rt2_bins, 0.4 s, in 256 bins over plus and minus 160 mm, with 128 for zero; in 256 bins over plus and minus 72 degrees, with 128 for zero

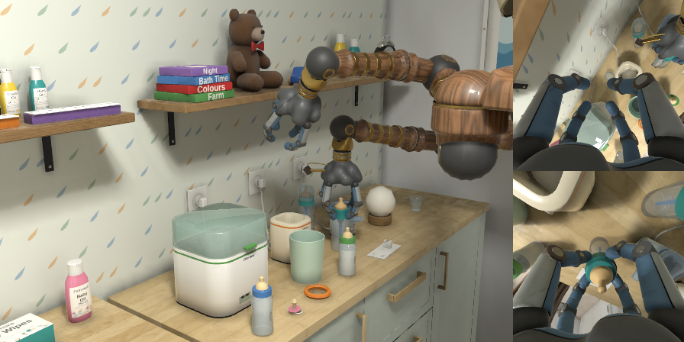R 637 55 977, 2 0 -100, 3 -100 0, 51, tips 0 -31 177, 37 -6 175, 5 40 176, -33 2 174. L 627 308 1269, 66 -10 -74, -9 -99 5, 51, tips 0 36 179, 35 0 179, 0 -35 179, -35 0 178. Base. Camera -605 1354 1561, 77 -59 -24, -61 -79 -2

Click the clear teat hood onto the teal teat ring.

0 128 128 137 128 128 128 207 128 128 128 128 128 128 128 128 128 128 128 128 141 128 100 128 129 129 160 128 134 128 134 128 128 128 122 128 122 128 128 128 128 128
